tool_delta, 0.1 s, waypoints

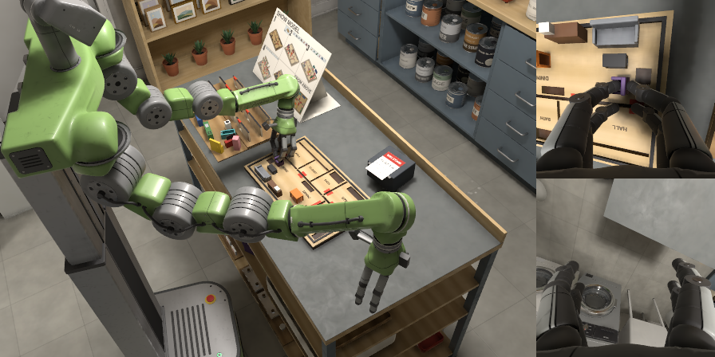R 163 1055 639, 0 100 0, 61 0 79, 126, tips 18 -74 147, 18 74 147, -18 74 147, -18 -74 147. L -77 1306 1333, -16 92 -35, -53 22 82, 7, tips 19 8 146, 18 -15 149, -18 -17 146, -18 17 147. Base. Camera 1353, -7 73 68, 100 10 0

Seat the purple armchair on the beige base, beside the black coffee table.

R500499500500499499500 L501499495500500500511t500508500i500496498m500497500r500501500 B500500500
